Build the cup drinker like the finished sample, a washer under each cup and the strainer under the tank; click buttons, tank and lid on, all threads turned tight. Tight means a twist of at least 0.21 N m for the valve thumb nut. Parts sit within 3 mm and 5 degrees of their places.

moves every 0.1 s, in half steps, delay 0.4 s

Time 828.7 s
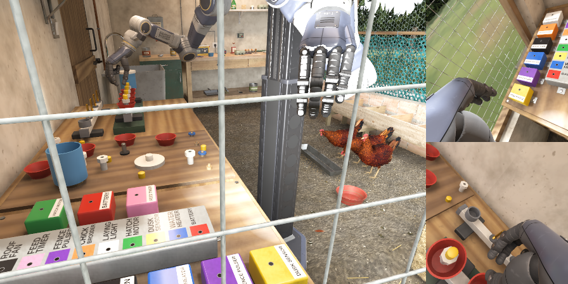C522 R403549527501600500413501451013t515533624i524561625m506561625r490540566l479539559e463524603 L538530362500600500536500593096t515512623i521394624m504394625r487393622l472396602e585532429

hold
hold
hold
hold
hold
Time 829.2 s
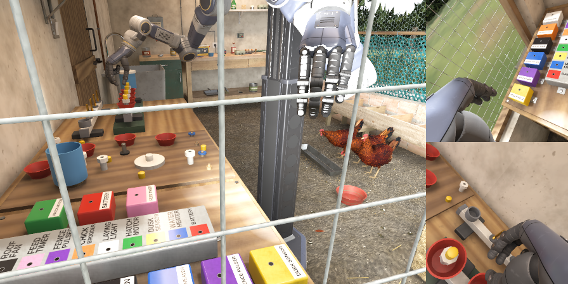C522 R403549527501600500413501451013t515533624i524561625m506561625r490540566l479539559e463524603 L538530362500600500536500593096t515512623i521394624m504394625r487393622l472396602e585532429

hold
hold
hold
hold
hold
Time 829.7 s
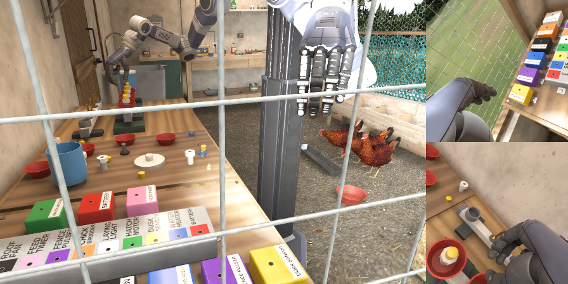C522 R403549527501600500413501451013t515533624i524561625m506561625r490540566l479539559e463524603 L538530362500600500536500593096t515512623i521394624m504394625r487393622l472396602e585532429

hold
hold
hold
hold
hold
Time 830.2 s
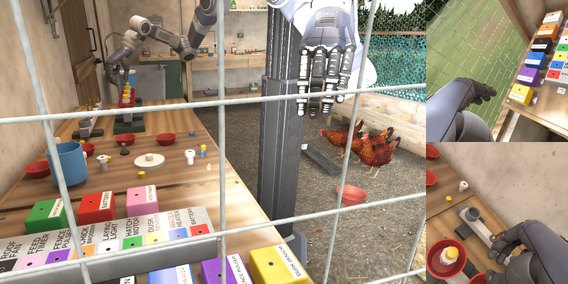C522 R403549527501600500413501451013t515533624i524561625m506561625r490540566l479539559e463524603 L538530362500600500536500593096t515512623i521394624m504394625r487393622l472396602e585532429

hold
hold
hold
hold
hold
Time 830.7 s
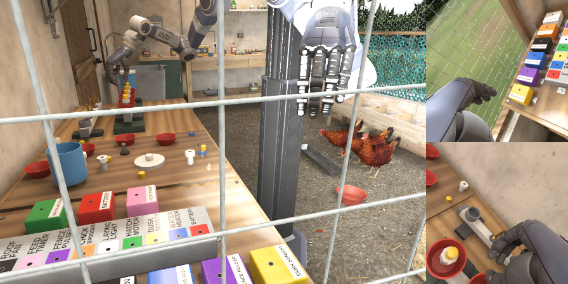C522 R403549527501600500413501451013t515533624i524561625m506561625r490540566l479539559e463524603 L538530362500600500536500593096t515512623i521394624m504394625r487393622l472396602e585532429

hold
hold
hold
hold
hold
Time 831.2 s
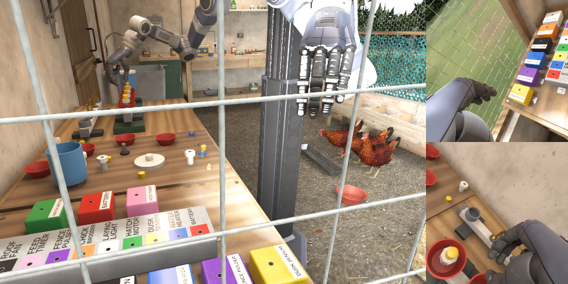C522 R403549527501600500413501451013t515533624i524561625m506561625r490540566l479539559e463524603 L538530362500600500536500593096t515512623i521394624m504394625r487393622l472396602e585532429

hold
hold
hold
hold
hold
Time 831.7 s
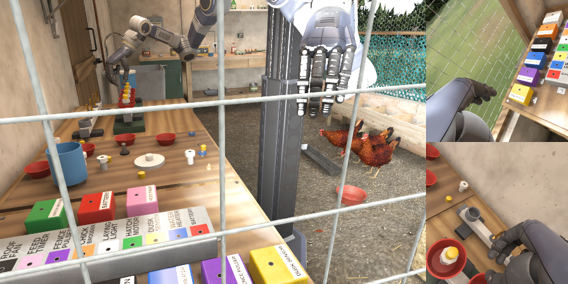C522 R403549527501600500413501451013t515533624i524561625m506561625r490540566l479539559e463524603 L538530362500600500536500593096t515512623i521394624m504394625r487393622l472396602e585532429

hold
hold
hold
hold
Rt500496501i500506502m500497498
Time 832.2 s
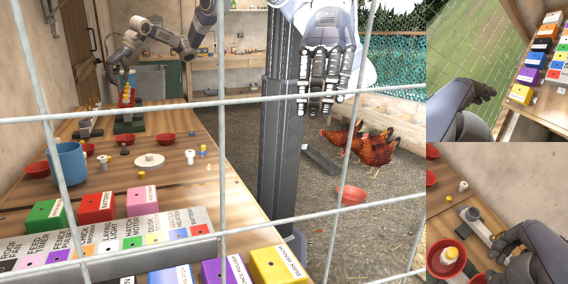C522 R403549527501600500413501451013t515533624i524561625m506561625r490540566l479539559e463524603 L538530362500600500536500593096t515512623i521394624m504394625r487393622l472396602e585532429

Rt500483503i499517503m499487487
Rt500470502i496532502m499482470
Rt501466499i493534498m499487461
Rt501475497i495523496m501496466
Rt500483496i495513496
hold
Rm500500498
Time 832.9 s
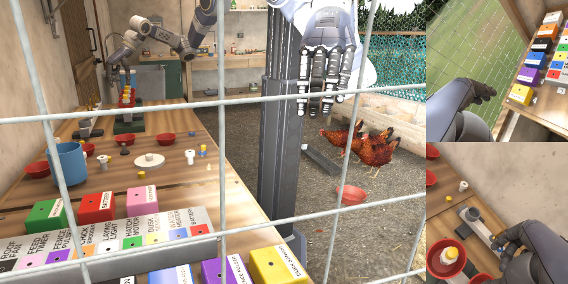C522 R403549527501600500413501451055t515500626i519597627m505543587r490540566l479539559e463524603 L538530362500600500536500593096t515512623i521394624m504394625r487393622l472396602e585532429

Rt500507501i499497501m500500499
R500492502500498500500t500515501i499489502
R496484502t500515498i500489501
R488482501500496500500t500512493i500488498
R478482501500494500500t500512486i500489492
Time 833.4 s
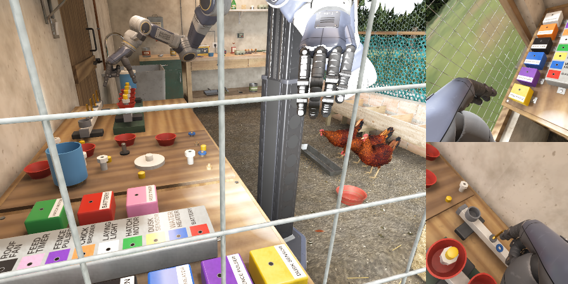C522 R403549527501600500413501451069t515490623i515605624m506544575r490540566l479539559e463524603 L538530362500600500536500593096t515512623i521394624m504394625r487393622l472396602e585532429

R468484500500492502500t501510486i501486483
R460490499500490502500t501512489i501489485
R452498500500490502500t501505495i502491491
R446504500500490502500t501506498i501497498
R444512500500488500500i500495500
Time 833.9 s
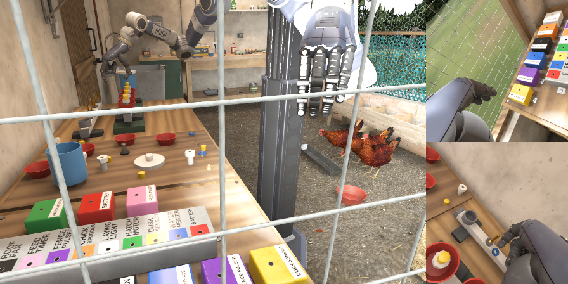C522 R398545526501600500416501446034t516514612i515582616m506544575r490540566l479539559e459520603 L538530362500600500536500593096t515512623i521394624m504394625r487393622l472396602e585532429

R444522500500486500500t500502499i500498499m500500499e475486487
R445530502498488502500t500499500i500498500e480490486
R452538500498488502500i500499500
R460544499500488502500t500501500i501496499m500500499r500500499l500500499
R466550500500488502500t500501500i500499500m500500501r499500500l500501500
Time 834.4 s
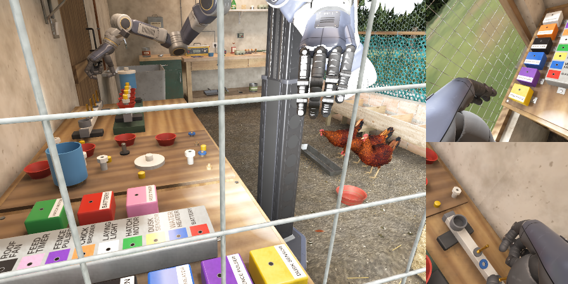C522 R383547526501600501422501437021t517522606i517572608m506544574r490540566l479539559e452516600 L538530362500600500536500593096t515512623i521394624m504394625r487393622l472396602e585532429

R472552501500488500500t500504499i500497499m500500499r500500499l500500499
R480550502500488500500t500501500i500501501m500500501r500500501l500500501
R488546503500490502500
R494540501500492502500
R498534500500494500500
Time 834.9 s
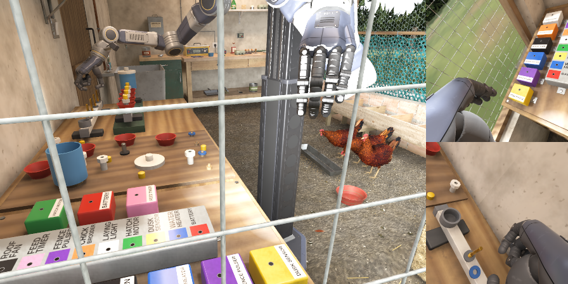C522 R371560526500600500430500428019t517523606i517570607m506544574r490540565l478539559e448517594 L538530362500600500536500593096t515512623i521394624m504394625r487393622l472396602e585532429

R498528502500494500500e497502494
R500522502
R500516502500496502500
R502508500
hold
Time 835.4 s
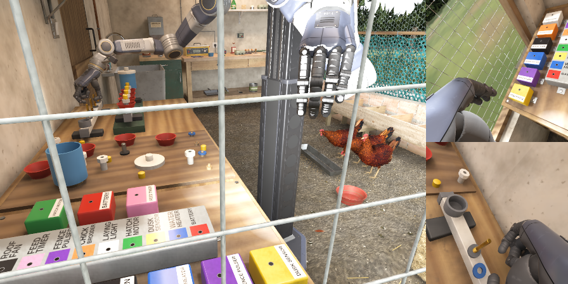C522 R369572526500600500436500423019t517523606i517570608m506544574r490540566l478539560e448520591 L538530362500600500536500593096t515512623i521394624m504394625r487393622l472396602e585532429

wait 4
R504500500
hold
hold
hold
R500514502500492500500
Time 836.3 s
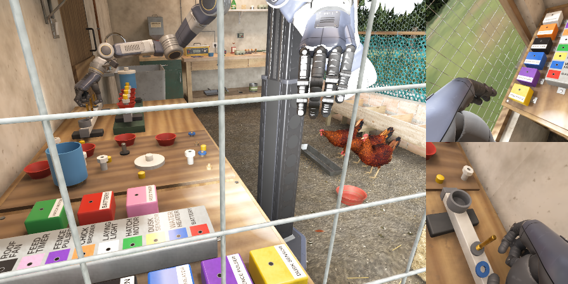C522 R369573526500600500437500422019t517523606i517570608m506544574r490540566l478539560e448520590 L538530362500600500536500593096t515512623i521394624m504394625r487393622l472396602e585532429

R500530504500484500500
R500534504500484500500
R500530504500488500500
R500526502500492500500
R502522500
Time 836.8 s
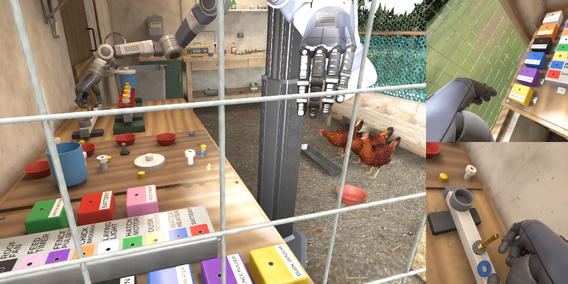C522 R369578526500600500443500418019t517523606i517570608m506544574r490540566l478539560e448521589 L538530362500600500536500593096t515512623i521394624m504394625r487393622l472396602e585532429

R502512500
hold
hold
hold
R502500502
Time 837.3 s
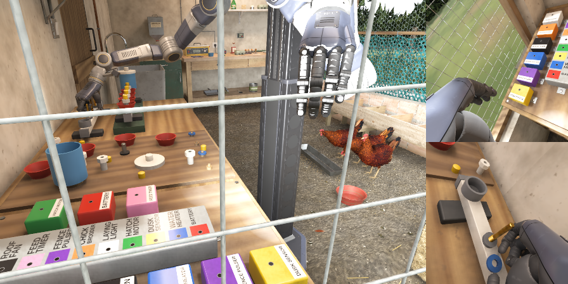C522 R368584526500600500447500415019t517523606i517570608m506544574r490540566l478539560e447523586 L538530362500600500536500593096t515512623i521394624m504394625r487393622l472396602e585532429

R502502502
hold
R502502500
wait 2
Rt501504500i500496500
Ri500495500
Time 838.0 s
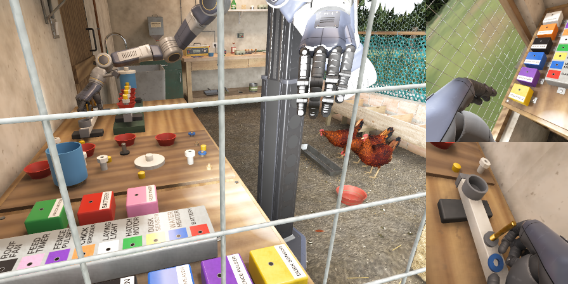C522 R368584526500600500447500415019t517523606i517570607m506544574r490540566l478539560e447523586 L538530362500600500536500593096t515512623i521394624m504394625r487393622l472396602e585532429

Rt500504500i500495500
Rt500503500i500495500
Ri500495500
Rt500499500i500500501
Rt500500499i500499499m500500499r500500499l501500499
R502502502t500502498i500497498m500500497r500500497l501500497
Rt500502499
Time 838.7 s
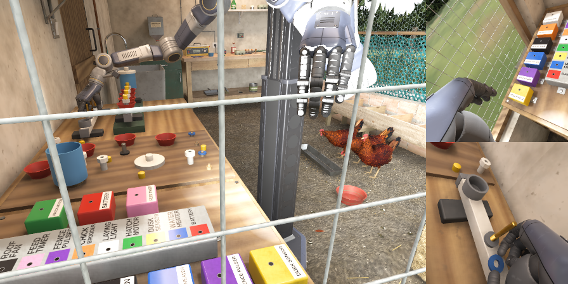C522 R368584526500600500447500415011t517528606i518564607m506543574r490540566l478539560e447523585 L538530362500600500536500593096t515512623i521394624m504394625r487393622l472396602e585532429

R502502502t500503499i500496499m500500497r500500497l501500497
Rm500500497r500500497l501500497
Ri501496499m500500497r500500497
Rt500502499m500500497r500500497l500500498
hold
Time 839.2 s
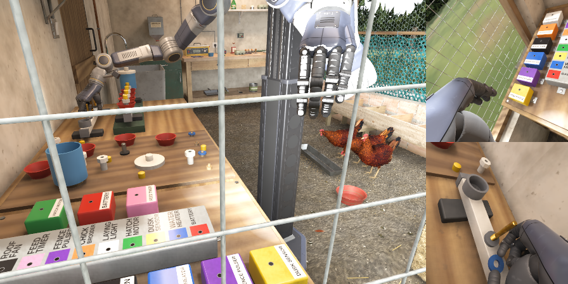C522 R369584526500600500447500415011t517528606i518564607m506544571r490540563l479539556e447523585 L539530362500600500536500593096t515512623i521394624m504394625r487393622l472396602e585532429

Rm500500497r500501498l500501498
hold
hold
R502496500500502500500m500501499r499501499l500501499
R502486500500504500500
R500476500500506500500
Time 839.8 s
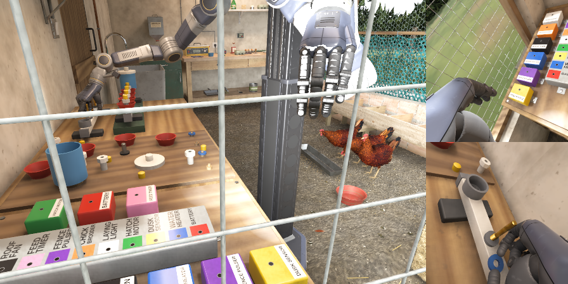C522 R368584526500600500447500415010t518528606i518564608m506544565r490541559l479540553e447523586 L539530362500600500536500593096t515512623i521394624m504394625r487393622l472396602e585532429

R500466502500508500500
R502452502498510500500
R502442500500512500500
R503442494500514500500
R503452488500516500500e493482511
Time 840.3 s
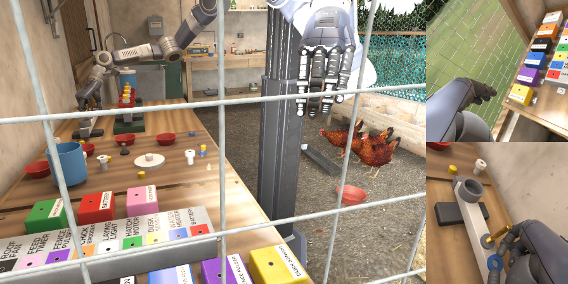C522 R368580526500600500444500417011t518529606i518564608m506545565r490542558l479541552e448522587 L538530362500600500536500593096t515512623i521394624m504394625r487393622l472396602e585532429

R505472478500524500500
R504490468500532500500
R506500464500534500500
R506502468500532500500
R504500482498520500500
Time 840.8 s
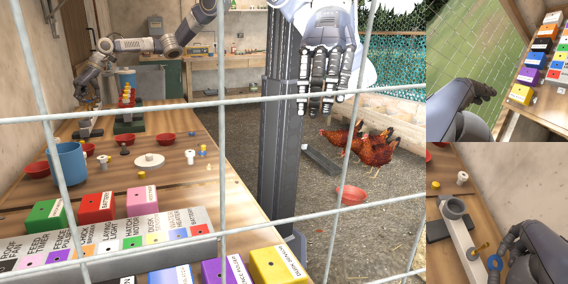C522 R369567523500600500431500427011t518529606i518564608m506545565r490542558l479541552e447519591 L538530362500600500536500593096t515512623i521394624m504394625r487393622l472396602e585532429

hold
hold
hold
hold
hold
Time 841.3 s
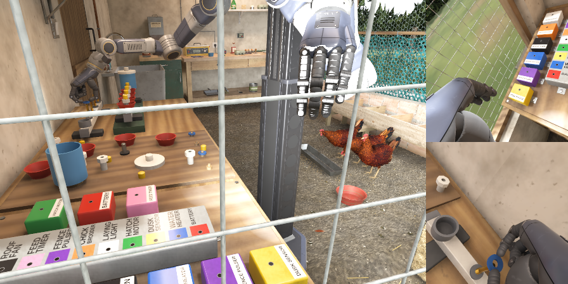C522 R369567517500600500417500444011t518529606i518564608m506545565r490542558l479541552e446520587 L538530362500600500536500593096t515512623i521394624m504394625r487393622l472396602e585532429

R500506502
R500510502
R500512502
R500514502
R502520502
R502528500e502504496
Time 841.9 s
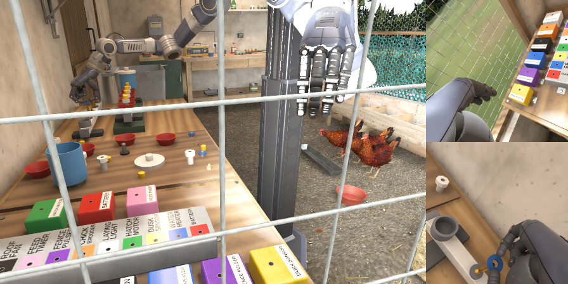C522 R369569517500600500417500444011t518529606i518564608m506545565r490542558l479541552e446521587 L538530362500600500536500593096t515512623i521394624m504394625r487393622l472396602e585532429

R502536500
R502542500
R502540502
R502532502
R502520502
